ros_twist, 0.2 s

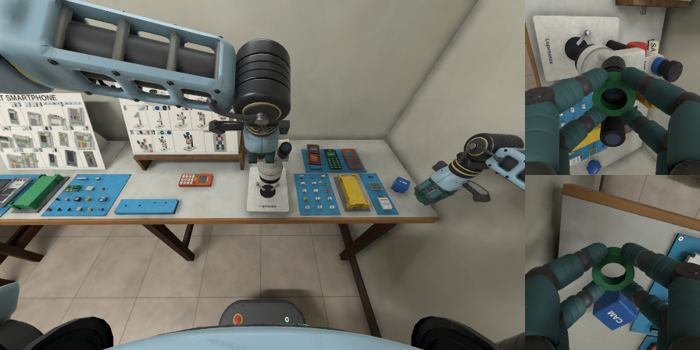R 454 -558 866, 1 0 -100, -26 97 0, 10, tips 19 -11 130, 19 15 130, -19 14 130, -19 -14 130. L 453 1 1090, 51 2 -86, 86 1 51, 9, tips 19 14 130, 19 -11 130, -19 -12 130, -19 14 130. Base. Head 0 50. Camera 130 -2 1370, 64 0 -77, 0 -100 0

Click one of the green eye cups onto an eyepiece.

right_twist: {linear: {x: 0.000, y: 0.000, z: 0.000}, angular: {x: 0.00, y: 0.00, z: 0.00}}
right_gripper: {position: 0.000}
right_thumb: {thumb_x: 0.000, thumb_y: 0.000, thumb_z: 0.000}
right_index: {index_x: 0.000, index_y: 0.000, index_z: 0.000}
right_middle: {middle_x: 0.000, middle_y: 0.000, middle_z: 0.000}
right_ring: {ring_x: 0.000, ring_y: 0.000, ring_z: 0.000}
left_twist: {linear: {x: 0.001, y: -0.002, z: -0.003}, angular: {x: 0.00, y: 0.00, z: 0.00}}
left_gripper: {position: 0.000}
left_thumb: {thumb_x: 0.000, thumb_y: 0.000, thumb_z: 0.000}
left_index: {index_x: 0.000, index_y: 0.000, index_z: 0.000}
left_middle: {middle_x: 0.000, middle_y: 0.000, middle_z: 0.000}
left_ring: {ring_x: 0.000, ring_y: 0.000, ring_z: 0.000}
cmd_vel: {linear: {x: -0.002, y: 0.000}, angular: {z: 0.00}}
head: {pan: 0.00, tilt: 0.00}
